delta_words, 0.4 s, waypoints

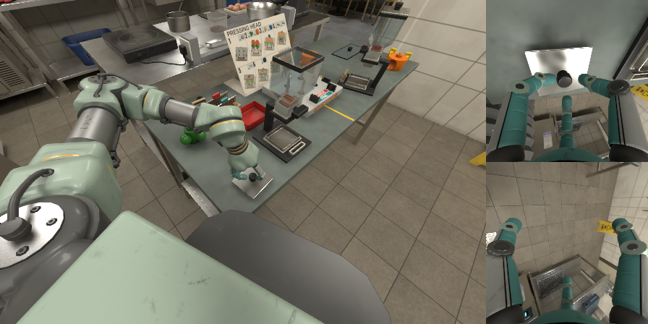R 500 108 97, 35 83 43, 89 -44 12, 142, tips 0 -82 147, 71 41 147, -71 41 147. L 30 505 348, 29 95 9, 19 -15 97, 41, tips 0 29 146, 24 -14 147, -25 -14 147. Base. Head 27 52. Camera 561, 0 79 61, 100 0 0

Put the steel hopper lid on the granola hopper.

R right 0 tipaway 0m500500500 L down 20 tipaway 0 open 1t500501500i500500500m499500500 B501500500 E500500
